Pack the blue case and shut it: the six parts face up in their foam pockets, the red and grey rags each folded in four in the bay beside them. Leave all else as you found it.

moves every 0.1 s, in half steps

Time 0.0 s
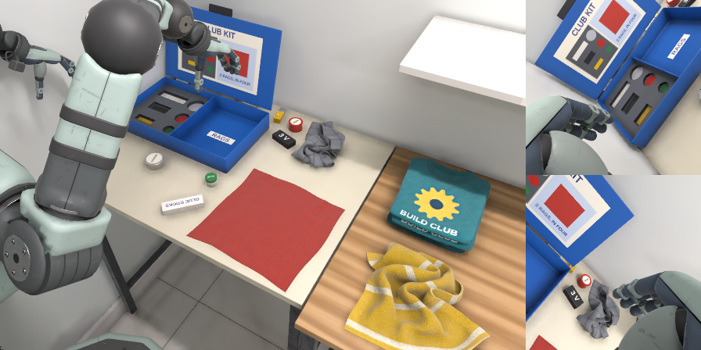C544 R471624460499600501561500579081t513490603i518589604m503590605r489590602e457556373 L376639475499600499440499420081t513510603i518411604m503411605r489410602e368546407

R499498498 L499498498
R499504498 L499504498
R500516497e501518502 L499516498e502518503
R500532497e501536502 L500532497e501536502
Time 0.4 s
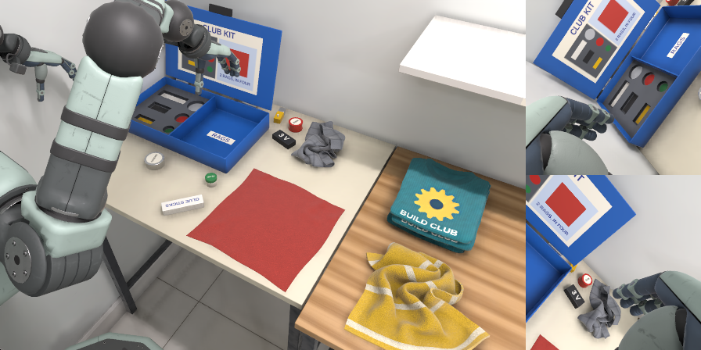C544 R472627460499600501561500579081t513490603i518589604m503590605r489590602e457557373 L376641475499600499440499420081t513510603i518411604m503411605r489410602e368547408

R500546497e501546502 L500546497e502546503
R499550498e502548503 L499550498e503546510
R498550497e502546503 L498550497e502544509
R498546497e502546503 L498546497e501544504
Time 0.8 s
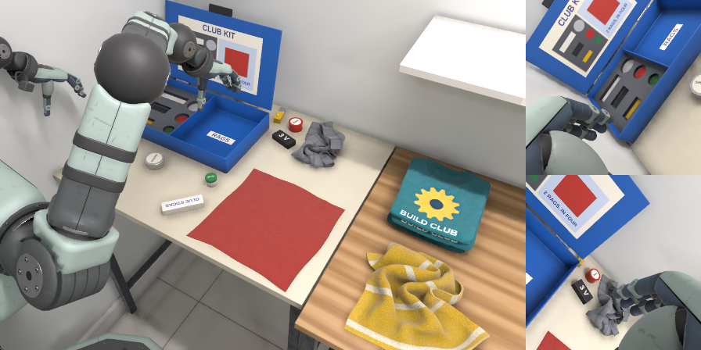C544 R471637460499600501561500579081t513490603i518589604m503590605r489590602e457567373 L376652475499600499440499420081t513510603i518411604m503411605r489410602e368556409

R499540498e500544503 L499542498e501544502
R500542497e500546503 L499542498e501546502
R500542497e500546503 L500540497e503544500
R499536498e500542500 L500534497e502542496
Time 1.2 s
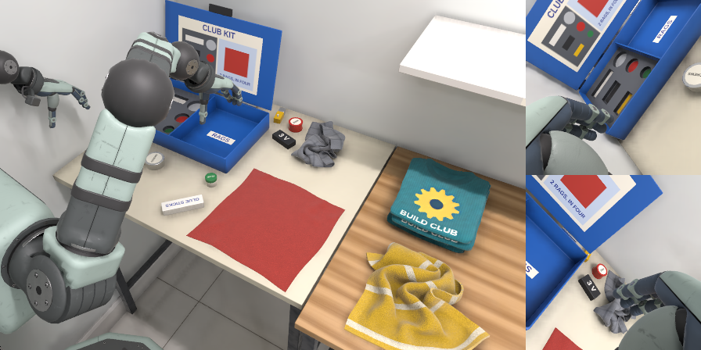C544 R472646460499600501561500579081t513490603i518589604m503590605r489590602e457576373 L376661475499600499440499420081t513510603i518411604m503411605r489410602e368565409

R499522498e497536500 L499522498e500536490
hold
hold
hold
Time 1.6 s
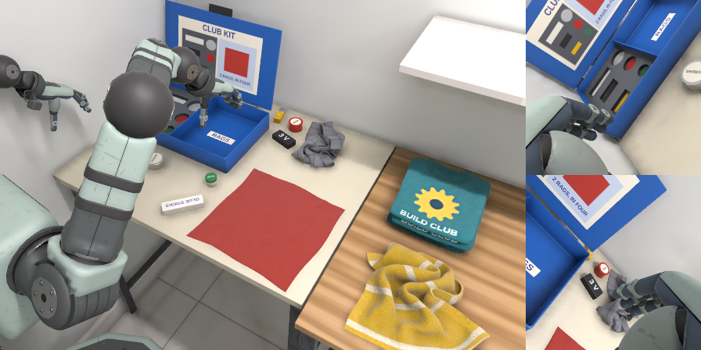C544 R472648460499600501561500579081t513490603i518589604m503590605r489590602e457580373 L375662475499600499440499420081t513510603i518411604m503411605r489410602e368570407

hold
hold
hold
Lr500506501
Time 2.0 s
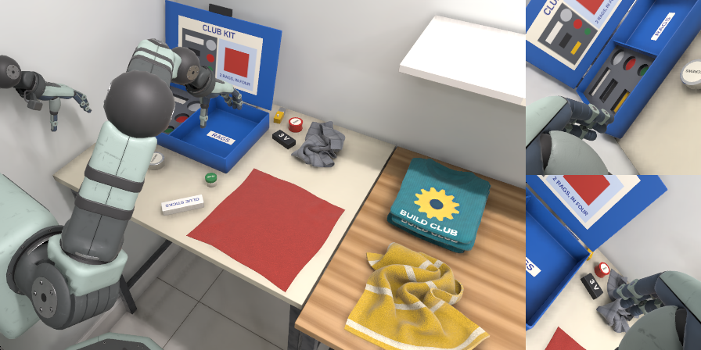C544 R472648461499600501561500579081t513490603i518589604m503590605r489590602e457580373 L376662475499600499440499420081t513510603i518411604m503411605r489410602e368570407

Li501500500m501500500r500528499
Li502500500r501552479
Lm502500500r502547457
Lr500526460
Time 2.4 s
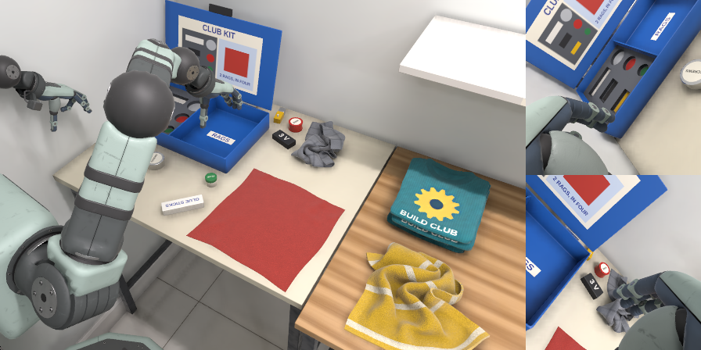C544 R472648461499600501561500579081t513490603i518589604m503590605r489590602e457580373 L376662475499600499440499420081t513510603i520411604m505411605r490466572e368570407

Lr501504475
hold
Lr501499496
R501500492500496500500t500503501i500497501m500497500r500497500 Lt500497501i500506501m500503500r500500498
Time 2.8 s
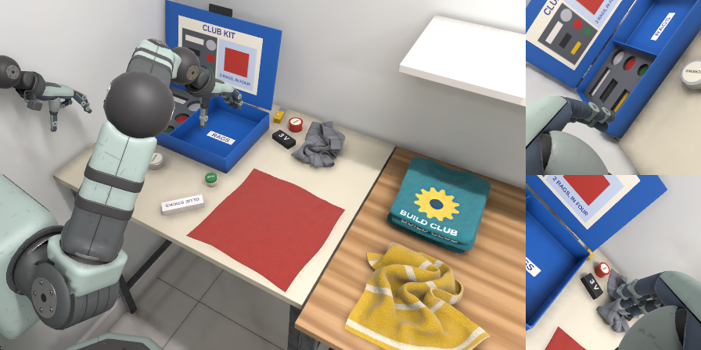C544 R472648460499600501561500579081t513490603i518589604m503590605r489590602e457580373 L376662475499600499440499420081t513511603i520411604m505411605r492466556e368570407

R506502478503486500500t500506501i500494501m500493500r500493500 Lt500494501i500509501m500507500
R512506463504478499500t500509501i500491501m500491500r500491500 Lt500491501i500511501m500509500
R517508451504468499500t500510500i500490500m500490500r500490500 Lt500490500i500505500m500510500
R520510444506462501500t500511500i500490500m500489500r500490500 Lt500493500i500504500m500505500
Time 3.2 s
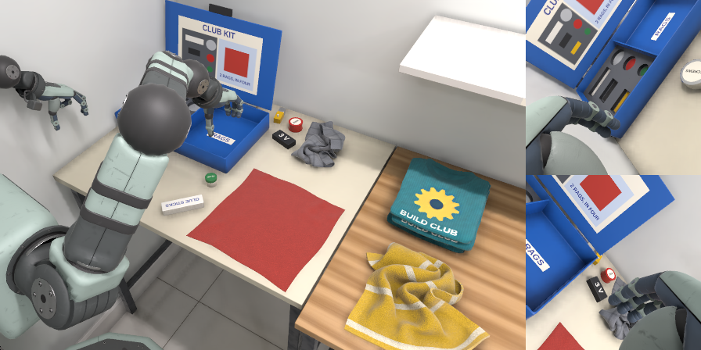C544 R474649453500600503545497589065t513501605i518577606m503578605r490578602e464580364 L375662475499600499440499420065t513500604i520423606m505421605r491466555e368570407

R520510441506462501500t500511500i500490500m500489500r500489500 Lt500496500i500504500m500505500
R520512441506462501500t500511500i500490500m500489500r500489500 Lt500496500i500501500m500502500
R518510442506460501500t500503500i500499500m500499500r500494500 L499500498t500485500i500506500m500507500r500500499
R520512444506462501500t501514498i500494499m500497499r500495500 Lt500498500i500501500m500502500r500501500
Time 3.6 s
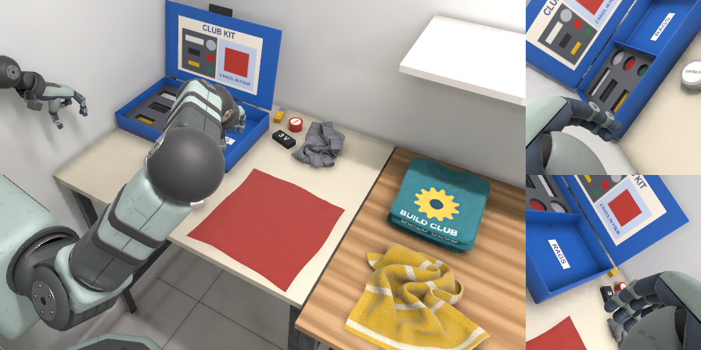C544 R479652441498600507519493598046t513511605i518569606m503569605r490567602e475584347 L376662475499600499440499420051t513490605i520427606m505427605r491466555e368570407

R520510444504462499500t500501500i500498500m500497500r500498500 Lt500492500i500505500m500505500r500500499
R520510444504462499500t500502500i500495500m500495500r500497500 Lt500505500i500499500m500499500r500500501
R517510444506462501500t500501500i500498500m500499500
R517512444506462501500t501516497i500491499m500497499
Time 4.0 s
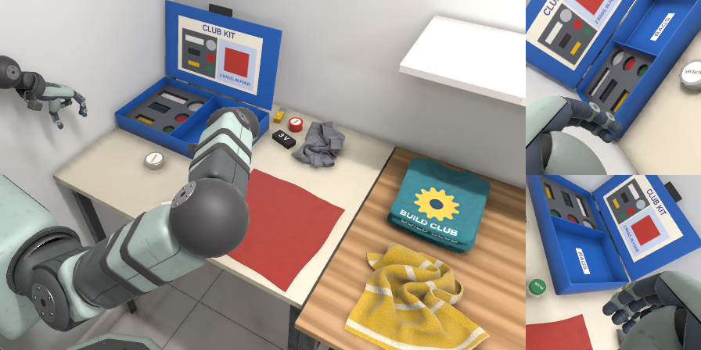C544 R483654430496599511492489599036t513516604i518564605m503565605r490564602e482591333 L376662475499600499440499420054t513493605i520427606m505427605r491466556e368570407

R520510444507460499500t499500500i500499500m500499500
R520510444506460498500m500499500
R518510445504462499500t499492501
R518510445504462499500
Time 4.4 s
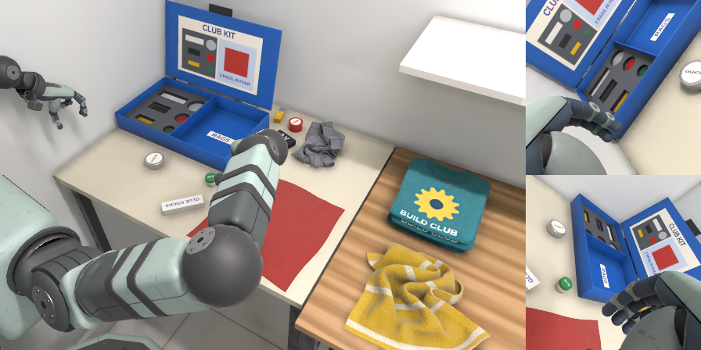C544 R488657418493599513465485593035t512516604i518563605m503564605r490564602e486599322 L376662475499600499440499420055t513494605i520427606m505426605r491466556e368570407

R519508447506462501500i500501500
R516508452506466501500
R512506463503474500500
R506504475502484499500
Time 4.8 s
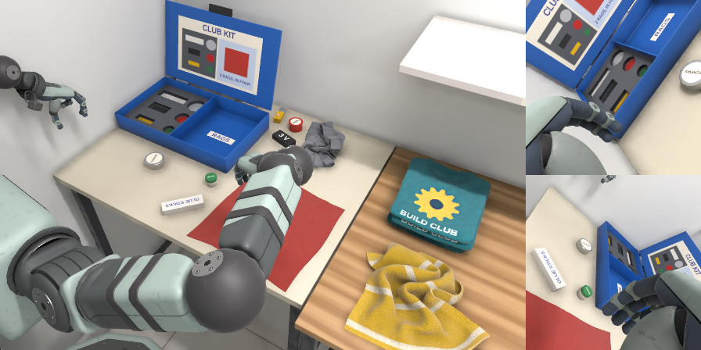C544 R491659409490598515446482582036t512515604i518564605m503564605r490564602e487603317 L376662475499600499440499420055t513494605i520427606m505426605r491466556e368570407

hold
R498498497500498500500
R497498500
hold
hold
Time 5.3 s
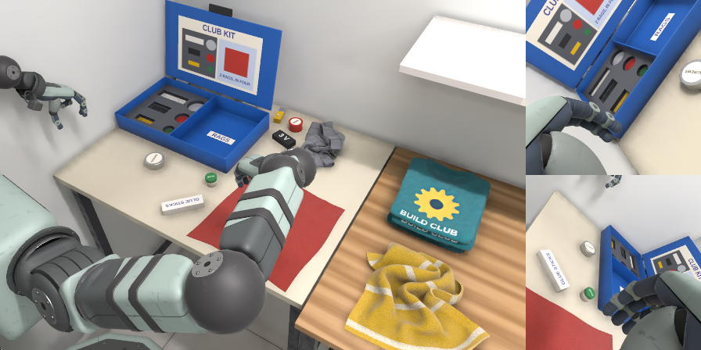C544 R491659408489598515444482581036t512515604i518564605m503564605r490564602e487603317 L376662475499600499440499420055t513494605i520427606m505426605r491466556e368570407

hold
R496498498499500498500 L496498501
hold
hold
R496498501
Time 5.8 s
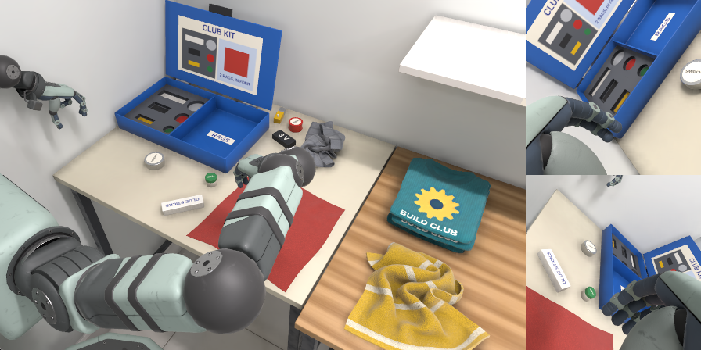C544 R491659408490598514444482581036t512515604i518564605m503564605r490564602e487603317 L376662475499600499440499420055t513494605i520427606m505426605r491466556e368570407

hold
R497498500
B503493498
B508481494
B514467489
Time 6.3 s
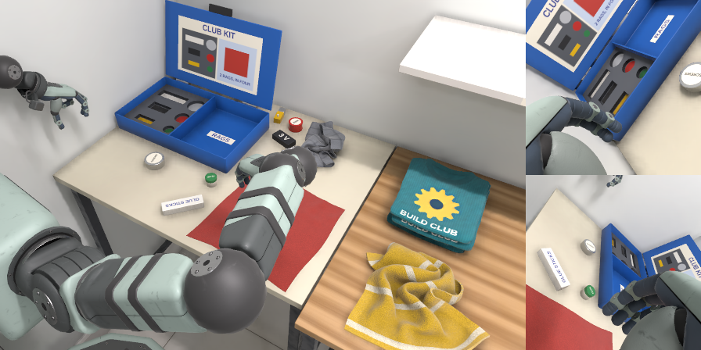C544 R493658407491599514445483581036t512515604i518564605m503564605r490564602e490603315 L378663474500600499439499421055t513494605i520427606m505426605r491466556e371570407

B519455486
B522447484
B523444483
B521447483
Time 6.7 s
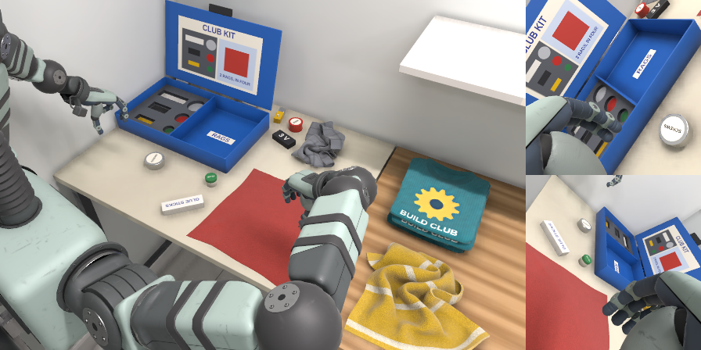C544 R519659395490598515448482584036t512515604i518564605m503564605r490564602e509603304 L407662468499600499435499424055t513494605i520427606m505426605r491466556e395570401

B519454485
B514465488
B508480493
hold
